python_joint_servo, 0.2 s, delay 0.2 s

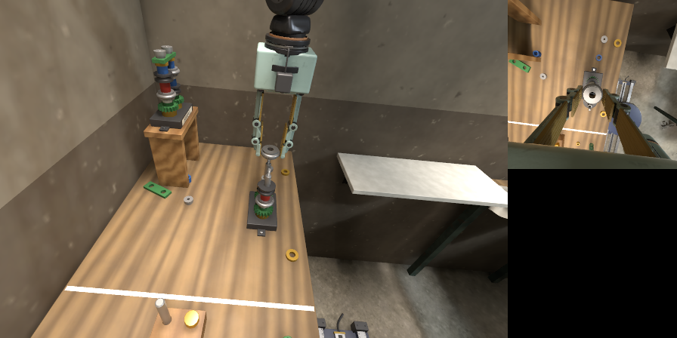R joints -13 29 105 0 46 42, 735 167 235, 0 0 -100, -48 -88 0, 52. Torso joints 143. Base. Camera 301 462 566, 68 -39 -62, -44 -89 8
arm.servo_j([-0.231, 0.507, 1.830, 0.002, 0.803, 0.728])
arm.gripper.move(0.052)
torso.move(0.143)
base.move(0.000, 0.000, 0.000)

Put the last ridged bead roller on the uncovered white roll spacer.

arm.servo_j([-0.231, 0.560, 1.869, 0.004, 0.710, 0.726])
arm.gripper.move(0.039)
